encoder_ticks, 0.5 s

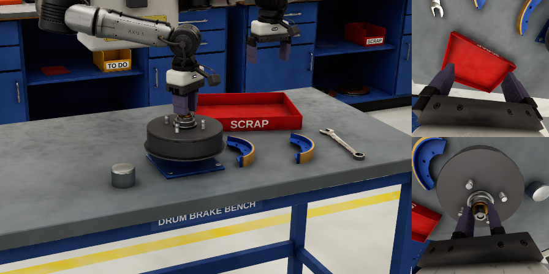R joints 96 15 -103 75 99 -80 -153, 601 -41 154, 0 0 -100, 53 -85 0, 29. L joints 103 56 -97 114 98 -90 58, 471 268 227, 0 0 -100, 0 -100 0, 94. Torso joints 308. Base. Camera 2049 -641 682, -85 39 -36, 41 91 1
3141,2216,874,2903,3171,1133,310,29,3220,2684,940,3345,3164,1022,2704,94,308,0,0,2048

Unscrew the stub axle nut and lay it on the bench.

3137,2215,868,2901,3170,1141,681,29,3214,2684,937,3346,3157,1028,2704,94,314,0,0,2048
